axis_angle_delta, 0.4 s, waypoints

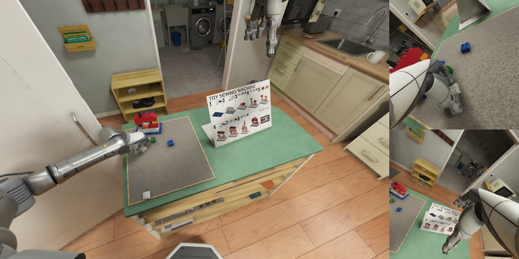R 585 -144 590, 0 0 -100, 99 16 0, 104, tips 9 -10 133, 25 112 135, 6 113 135, -11 113 131. L 627 317 13, 0 0 -100, -82 57 0, 18, tips 16 -27 122, 17 -74 123, 6 -47 80, -11 -43 72. Base. Camera 136 4 736, 67 3 -74, 4 -100 0

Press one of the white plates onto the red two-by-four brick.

right position: 0.0 0.0 0.0; middle: 0.0 0.0 0.0
left position: 0.0 0.0 0.0; gripper: 0.0; thumb: 0.0 -0.7 -0.1; index: 0.1 0.7 -0.1; middle: 0.0 0.0 -0.4; ring: 0.0 0.0 -0.2
base: 0.0 0.0 0.0
